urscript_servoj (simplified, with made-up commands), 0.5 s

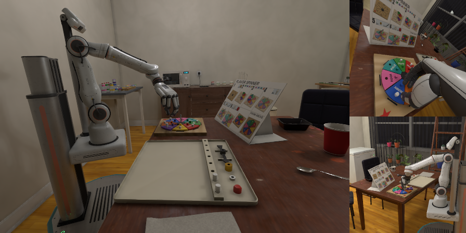R joints -9 -14 129 -61 70 72, 478 -59 82, 0 0 -100, 45 -89 0, 22, tips 21 45 177, 34 88 178, 9 88 178, -14 59 83, -31 58 75. Torso joints 286. Base. Camera 214 -1045 336, 27 93 -26, 96 -29 -4
servoj([-0.1493, -0.2452, 2.2477, -1.0648, 1.2210, 1.2648])
rq_move(214)
set_thumb([0.021, 0.045, 0.177])
set_index([0.034, 0.088, 0.178])
set_middle([0.009, 0.088, 0.178])
set_ring([-0.014, 0.059, 0.083])
set_little([-0.031, 0.058, 0.075])
set_torso([0.286])
set_base([0.000, 0.000, 0.0000])

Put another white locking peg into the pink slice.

servoj([0.2183, -0.2594, 2.2024, -0.9681, 1.0675, 1.0276])
rq_move(202)
set_thumb([0.021, 0.041, 0.177])
set_index([0.034, 0.091, 0.178])
set_middle([0.009, 0.091, 0.178])
set_ring([-0.014, 0.058, 0.091])
set_little([-0.030, 0.057, 0.082])
set_base([0.000, 0.000, 0.0001])
